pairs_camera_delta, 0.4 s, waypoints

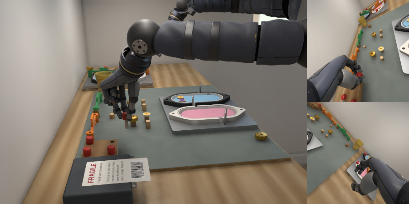R 46 -214 1250, 3 94 33, -94 14 -32, 34, tips 15 22 124, 24 71 126, 6 71 125, -10 40 66, -22 39 60. L -68 30 721, 3 94 33, 65 23 -72, 9, tips 15 -35 124, 24 -59 125, 6 -59 124, -10 -42 56, -22 -42 51. Base. Camera 360, -3 -94 -33

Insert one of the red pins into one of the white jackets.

R: position x=+0 y=+1 z=+0 grip=+1 thumb thumb_x=+0 thumb_y=+0 thumb_z=+0 index index_x=+0 index_y=+0 index_z=+0 middle middle_x=+0 middle_y=+0 middle_z=+0 ring ring_x=+0 ring_y=+0 ring_z=+0 little little_x=+0 little_y=+0 little_z=-1 | L: position x=+70 y=-25 z=+65 rotation rx=+0.9 ry=+18.7 rz=+6.3 grip=-9 thumb thumb_x=+2 thumb_y=-19 thumb_z=-7 index index_x=-2 index_y=+12 index_z=-4 middle middle_x=+0 middle_y=+8 middle_z=-3 ring ring_x=+0 ring_y=-1 ring_z=-1 little little_x=+0 little_y=+0 little_z=+0 | base forward=+0 left=+0 turn_left=+0.0
